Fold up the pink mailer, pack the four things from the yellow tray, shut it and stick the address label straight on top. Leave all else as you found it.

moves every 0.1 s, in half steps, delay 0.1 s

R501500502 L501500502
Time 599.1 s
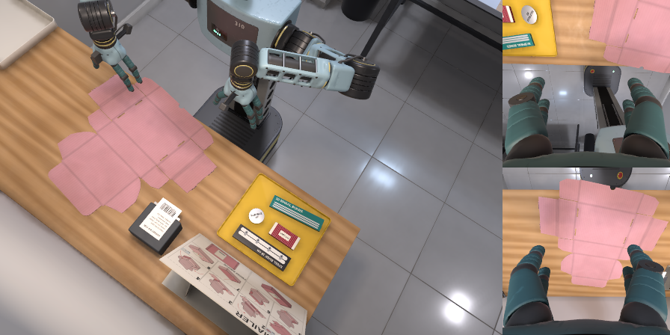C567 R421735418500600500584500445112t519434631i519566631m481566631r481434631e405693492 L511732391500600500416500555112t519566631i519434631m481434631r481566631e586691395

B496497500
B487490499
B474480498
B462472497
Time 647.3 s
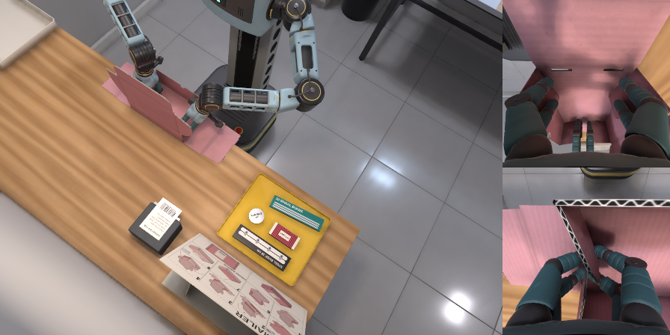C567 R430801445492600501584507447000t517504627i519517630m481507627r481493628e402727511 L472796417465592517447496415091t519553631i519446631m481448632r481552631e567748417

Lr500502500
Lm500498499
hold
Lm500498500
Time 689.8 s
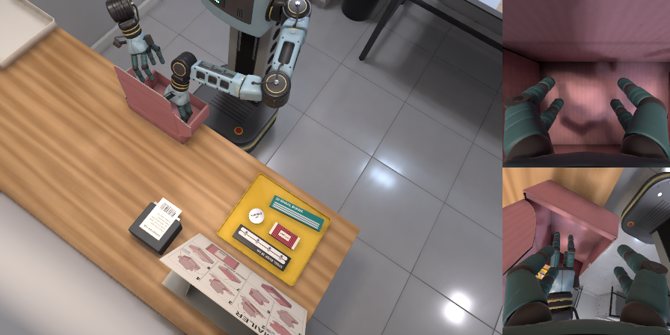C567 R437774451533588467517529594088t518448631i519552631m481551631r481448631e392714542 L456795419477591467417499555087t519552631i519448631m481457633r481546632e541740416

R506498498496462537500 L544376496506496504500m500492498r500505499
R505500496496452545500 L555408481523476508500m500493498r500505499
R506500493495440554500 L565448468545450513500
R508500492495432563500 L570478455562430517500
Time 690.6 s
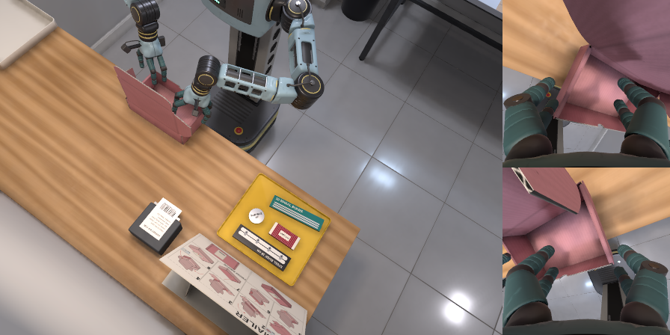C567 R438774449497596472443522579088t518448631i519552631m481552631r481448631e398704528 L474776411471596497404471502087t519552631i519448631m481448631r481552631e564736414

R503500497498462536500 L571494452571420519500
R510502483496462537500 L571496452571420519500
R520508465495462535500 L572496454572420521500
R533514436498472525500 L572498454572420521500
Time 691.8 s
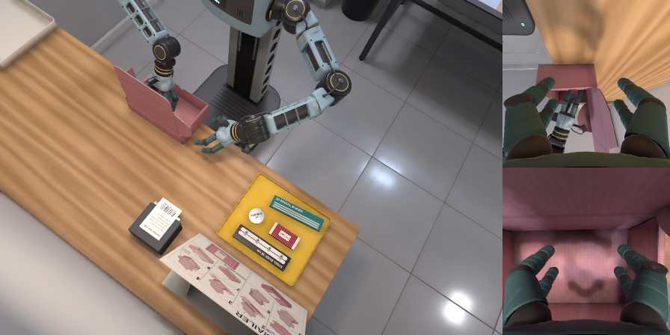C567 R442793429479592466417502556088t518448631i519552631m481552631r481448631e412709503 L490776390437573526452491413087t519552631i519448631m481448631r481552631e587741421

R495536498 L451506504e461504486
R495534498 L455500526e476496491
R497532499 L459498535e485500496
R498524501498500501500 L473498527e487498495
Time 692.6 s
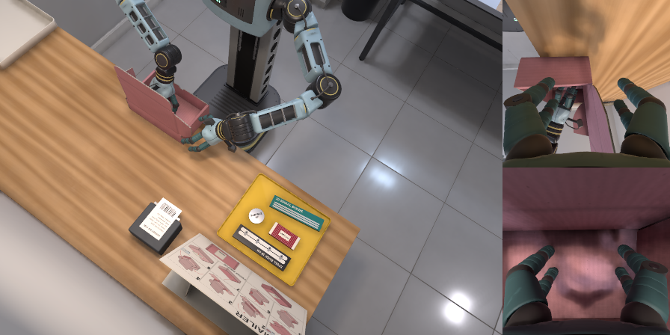C567 R442799427478591466417501556088t518448631i519552631m481553630r481447631e413713500 L480777392437573526452490413087t519552631i519448631m481448631r481552631e579742418

hold
Rr500501501
Rm500498502
L496498502
hold
Rm500498502 L496498502
hold
Rm500497502
hold
Rm500497502
Rr500502501 L509500520
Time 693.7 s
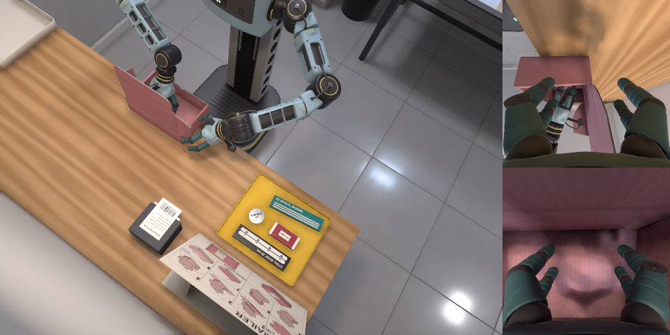C567 R442799427478592467417500556088t518448631i519552631m481553631r481447631e413713500 L480777392437573526452490413087t519552631i519448631m481448631r481552631e578742418

L529498553
L539494585
L532490610
R496522502497500497500 L500486611500494500500
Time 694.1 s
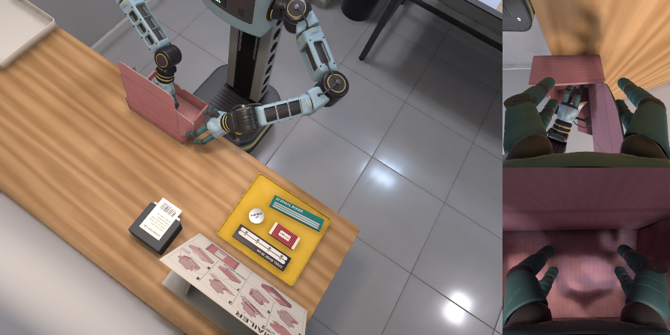C567 R442799427478592467417500556088t518448631i519552631m481553631r481448631e413713500 L484776401437573525453489412087t519552631i519448631m481448631r481553631e585741420

Rm500496502 L457484602502484499500
L418484577500472500500r500493501
L389490550500464500500r500491501
Rm500495502 L378496516500460500500r500490502
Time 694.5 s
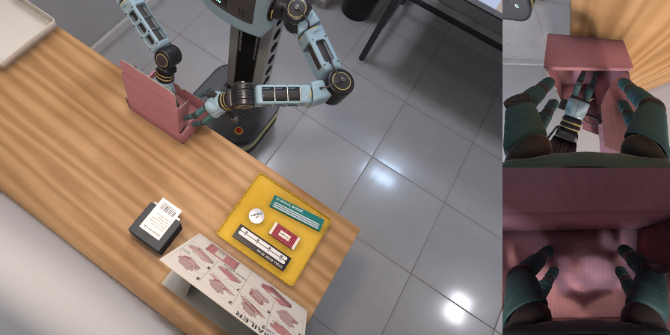C567 R442799427478592467417500556088t518448631i519552631m481554631r481448631e413713500 L478774415435574518463490408087t519552631i519448631m481448631r481557630e588740422

L379504478501460502500r500492501
Rm500494501 L403506461501468502500r500496501
L438504468498480501500
L471502482498490501500r500502500
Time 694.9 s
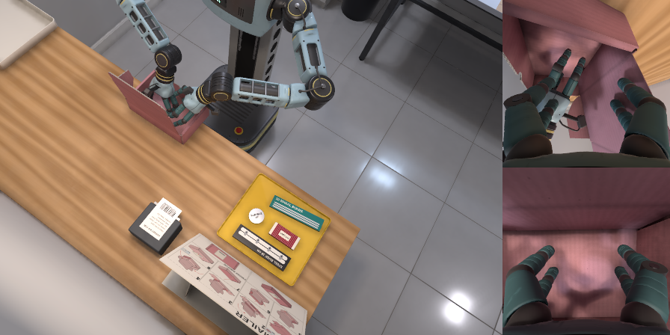C567 R442799427478592467417500556088t518448631i519552631m481553631r481448631e413713499 L460775413433574505483491402087t519552631i519448631m481448631r481545632e574743417

R496522502497500499500 Lr500505500
Rr500502500 Lt500501500r500507500
Lt500502500r500509499
Lr500511499
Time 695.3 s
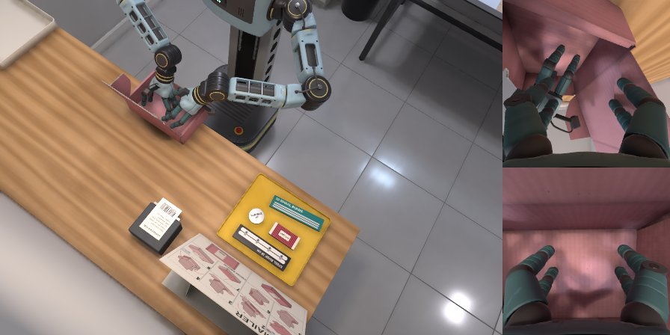C567 R442799427477591466417500556088t518448631i519552631m481553631r481447631e413713500 L459775412432574502486490402086t519551631i519448631m481448631r481544632e571743416

R496520502m500494502 Lr500512499
L510500509500506500500r500513498
L538498532500516500500r500513498e540486507
R496520502499500498500r500503501 L565498550500526500500r500513497e563484514
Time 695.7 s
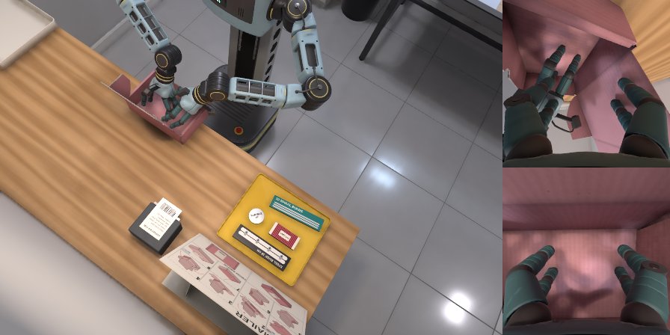C567 R442799427477592467417500556088t518448631i519552631m481552631r481447631e413713499 L459775412432573503484490402088t519552631i519448631m481448631r481548632e571743416

L583496560499534498500r500511498
L592496561499542498500r500507498
L596496556501546497500r500503499
L581498546502540499500t500499500r500500499
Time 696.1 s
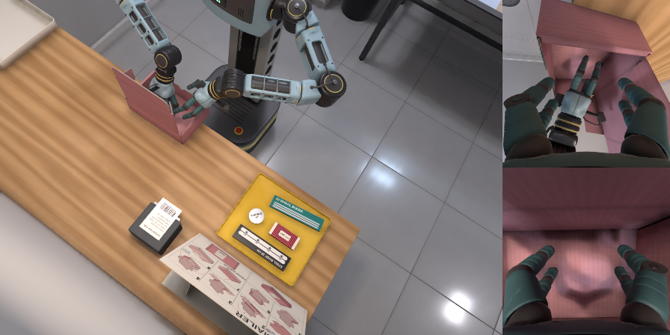C567 R442799427477592467417500556088t518448631i519552631m481552631r481447631e413713499 L473774422434574515466489407088t519553631i519448631m481448631r481560630e583741419

Rr500504502 L551498528502528499500r500497501
Lr500494502
Rm500493501 Lr500493502
R496520502498500501500
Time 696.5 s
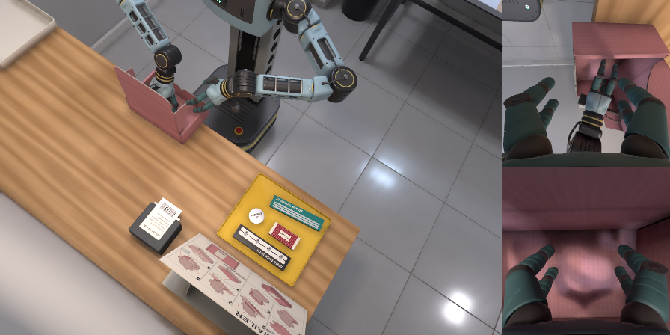C567 R442799427478592467417500556088t518448631i519552631m481553631r481447631e413713499 L482774427437574525453489412087t519552631i519448631m481448631r481556630e591739423

hold
hold
Rr500505501
R498516501 L502500499
R498496496497500499500 L514496492496500491500
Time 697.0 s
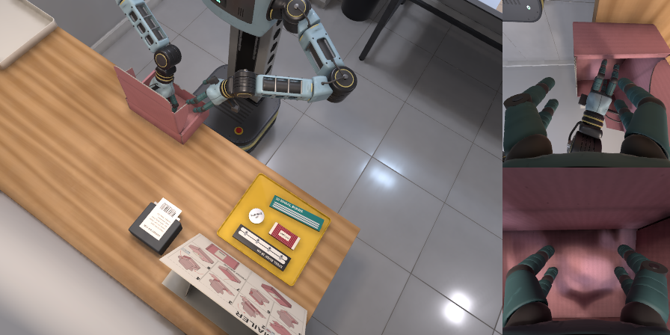C567 R442799427478592467417500556088t518448631i519552631m481552631r481447631e413713500 L482774427437574525452490413087t519552631i519448631m481448631r481553631e591739423

R500478491493498499500 L530494485490500482500
R507476480477498512500r500506501 L541490480488500477500
R519480472461500526500m500499501r500501500 L549488481486502473500
R525494467448500540500m500504499r500498499 L550486485485502471500
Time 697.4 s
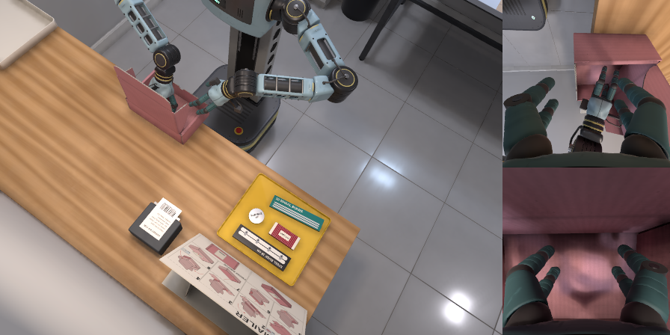C567 R442797426478590464417502555088t518448631i519552631m481547632r481451632e413712500 L485773425443579523452490413087t519552631i519448631m481448631r481552631e592737423

R526500460444500542500m500505499r500496499 L548488486485502471500
R507504451456500530500e547520458 L544490485485502471500
R484502442472500516500 L545492487485502470500
R462500438 L549492492482504458500
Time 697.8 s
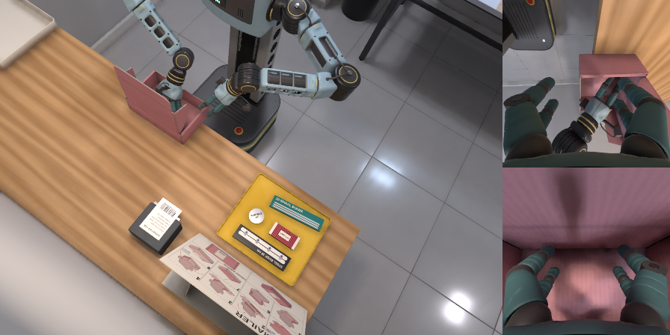C567 R445796419461571441417499555088t518448631i519552631m481551631r481449631e421713493 L494771422456588517449491414087t519552631i519448631m481448631r481552631e593735423

R453498436m500501500 L553492497480504448500
R450498435497500503500 L550492500480504448500
R449500433497500503500 L544494501483504455500
R452500434 L538494501484502463500
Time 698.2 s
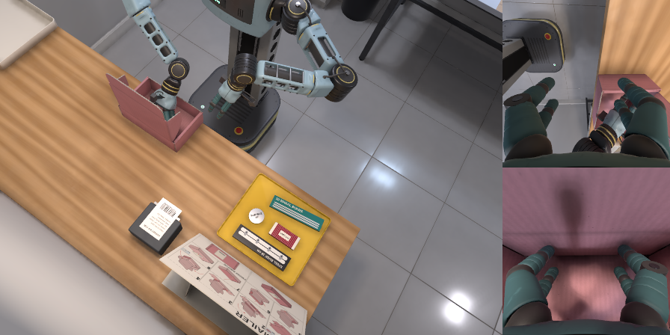C567 R439796408458566438417500556088t518448631i519552631m481552631r481448631e423716491 L502770420479597508446495416087t519552631i519448631m481448631r481552631e588733421

R455492441 L533496501486502467500
R477460473505500496500 L522496501490502476500
R503424512514502487500 L512498502
R530404550524502481500e481424532
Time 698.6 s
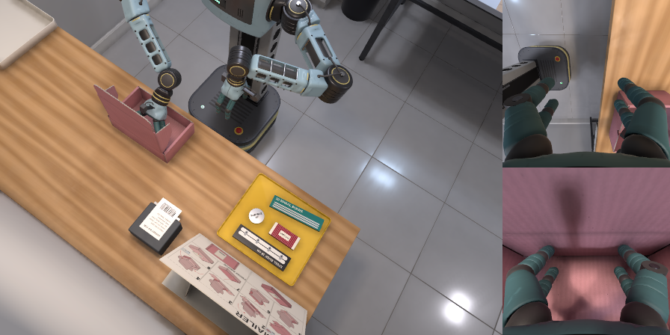C567 R432795398458566438417499556088t518448631i519552631m481552631r481448631e424719490 L509770420498600500444499417087t519552631i519448631m481448631r481552631e584732419

R550404574532500478500
R560412588535500476500
R559420592536502473500
R539440590529520466500
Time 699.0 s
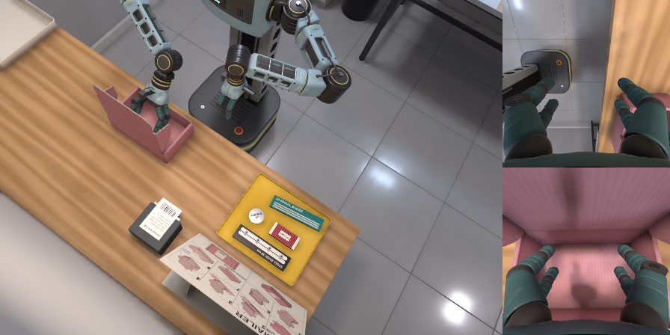C567 R438780407465578449417500556088t518448631i519552631m481552631r481448631e421706496 L509770420500600500444500417087t519552631i519448631m481448631r481552631e583732419

R517462589519540459500
R500478585511558456500
R492488586509566455500
R492488586509568455500
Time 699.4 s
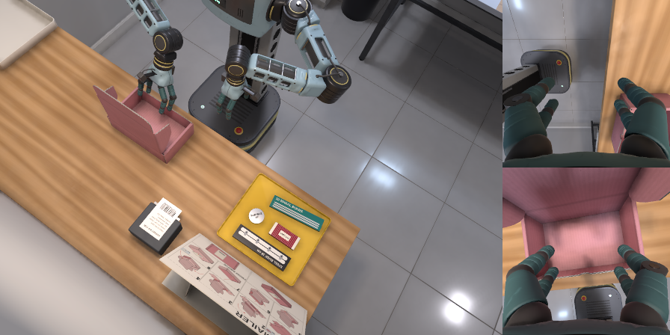C567 R443773422476590463428509569088t518448631i519552631m481552631r481448631e415702503 L509770420500600500444500417087t519552631i519448631m481448631r481552631e583732418

R490490587509568455500e456498558
R490488587509568455500
R487490586507568456500
R481490591509570459500
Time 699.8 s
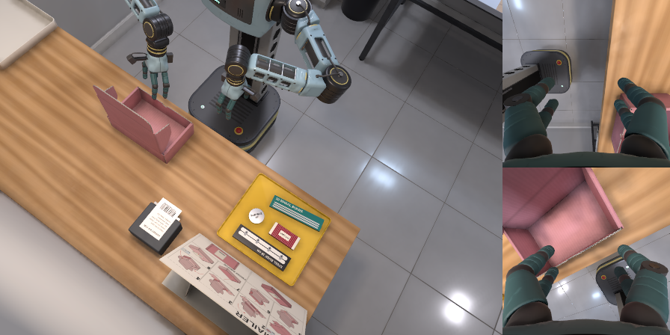C567 R442771436487596474463520591088t518448631i519552631m481552631r481448631e408701512 L509770420500600500444500417087t519552631i519448631m481448631r481552631e583732418

R471492595512568467500
R456494606516566476500
R444498612519564483500
R435500617522564490500e471506595
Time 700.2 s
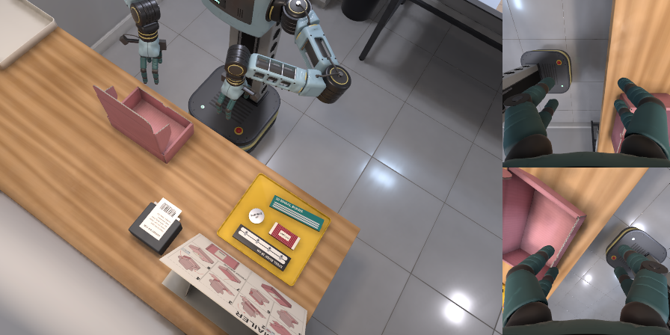C567 R438770450498598481503519598088t518448631i519552631m481552631r481448631e400702526 L509770420500600500444500417087t519552631i519448631m481448631r481552631e583732418

R432500619523564492500e479510596
R430500620524564494500e482516599
R434500614524560494500e485526596
R453500583517544495500e492520567
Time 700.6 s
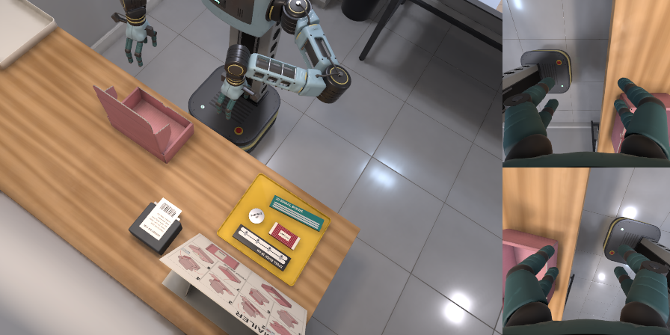C567 R426770469499600492539508592088t518448631i519552631m481552631r481448631e395704543 L509770420500600500444500417087t519552631i519448631m481448631r481552631e583732418

R475500548512524497500
hold
hold
hold
